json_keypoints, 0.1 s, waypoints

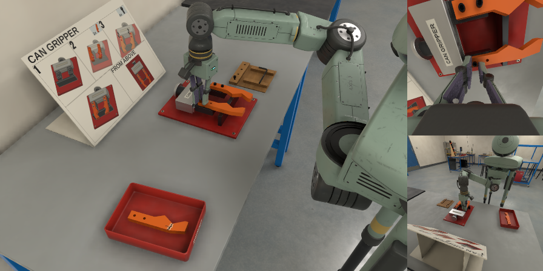R 684 -102 82, 0 0 -100, -100 -1 0, 14. Base. Camera 185 507 712, 44 -55 -71, -79 -62 -2
{"arm": {"points": [684.1, -101.9, 202.2, 701.2, -101.5, 82.2, 667.5, -102.0, 82.1]}, "base": [0.0, 0.0, 0.000]}

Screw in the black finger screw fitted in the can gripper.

{"arm": {"points": [680.1, -104.2, 201.2, 692.0, -92.2, 81.2, 667.8, -115.6, 81.2]}, "base": [-0.3, 0.0, 0.000]}
